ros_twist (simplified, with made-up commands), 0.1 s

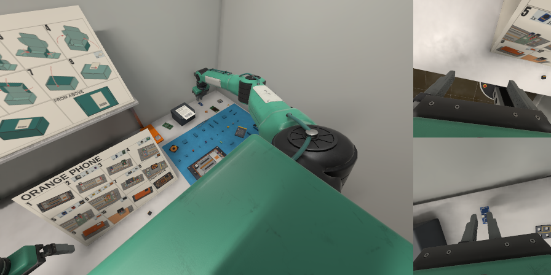R 762 -562 49, 26 -2 -97, -6 -100 0, 20. L 365 333 154, 0 0 -100, 2 -100 0, 110. Base. Head -42 53. Camera 110 -49 688, 44 -40 -80, -67 -75 0

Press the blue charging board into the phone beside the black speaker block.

right_twist: {linear: {x: 0.000, y: 0.000, z: -0.062}, angular: {x: 0.07, y: -0.05, z: 0.00}}
right_gripper: {position: 0.020}
left_twist: {linear: {x: 0.000, y: 0.000, z: 0.000}, angular: {x: 0.00, y: 0.00, z: 0.00}}
left_gripper: {position: 0.110}
cmd_vel: {linear: {x: 0.000, y: 0.000}, angular: {z: 0.00}}
head: {pan: 0.00, tilt: 0.00}
